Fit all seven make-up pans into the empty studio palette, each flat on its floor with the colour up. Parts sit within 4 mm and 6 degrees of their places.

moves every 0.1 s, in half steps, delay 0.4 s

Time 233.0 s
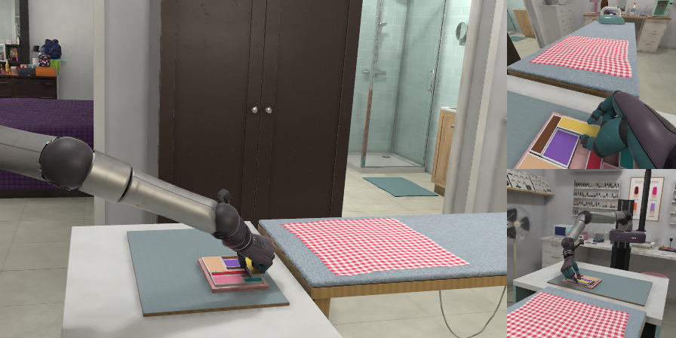C513 R507640590484582555596501527010t515529625i515563626m506545566r490541558l479541553e416564518

hold
Rt501504499i501496499
Rt500501500i500499500
Rt500498500i500502500
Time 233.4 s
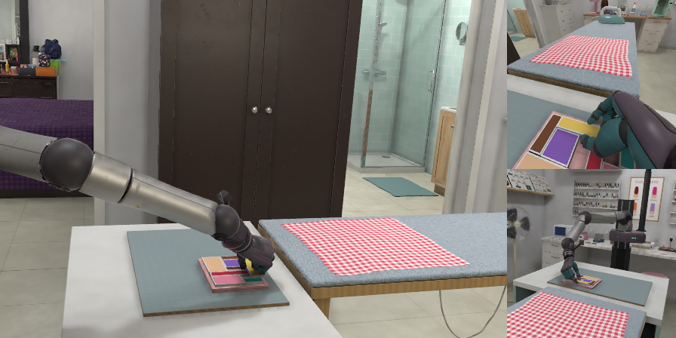C513 R507641590484582555596501527010t515529625i515563626m506545566r490541558l479541553e416564518

Rt500496500i499504500
Rt500494499i500507499m500500502r500500502l500499501
Rm500498504r500498503l500500503
Rt500498500i500503500m500499504r500498504l500498505
Rt500501500m500499505r500498503
Rm500500504r500500502
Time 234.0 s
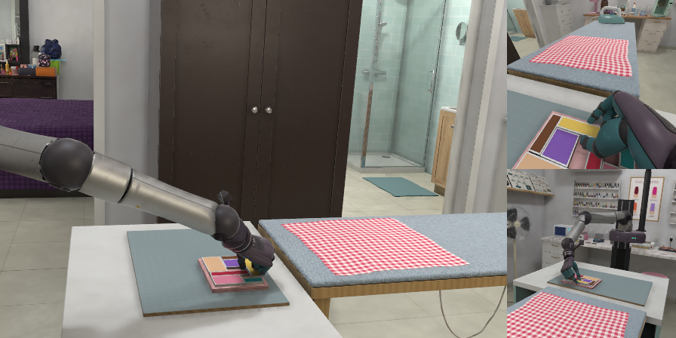C513 R507641590484582555596501527013t515527625i515565626m506545566r490541558l479541553e416564518

Rm500500502r500500502l500500502
Rm500500502
Rr500500502
Rl501500501
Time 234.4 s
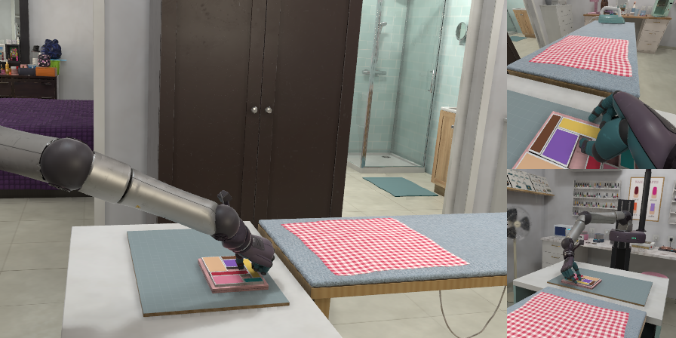C513 R507641590484582555596501527019t515523624i515570626m506543571r490539563l478539557e416564518

Rm500501501r500501501
R497494501r500501501
R497488501
R496474500
R496458500
R481444496
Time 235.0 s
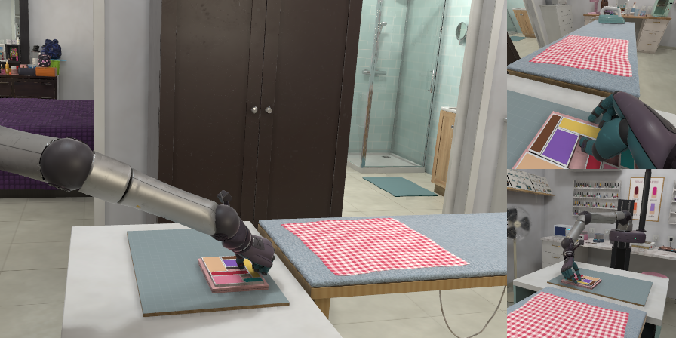C513 R507641590484582555596501527018t515524624i515570626m506543574r490540565l479539560e416564518

R461438492
R431436484
R408434481
R392434476
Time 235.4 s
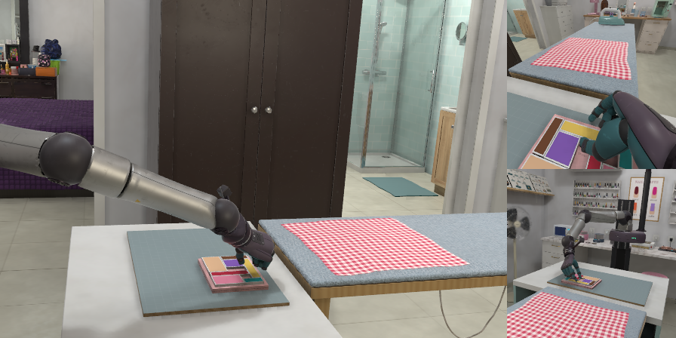C513 R507636590484582555596501527018t515524624i515570626m506544574r490540566l479539560e415562517

R386434478
R385436477
R386436478
R386440478
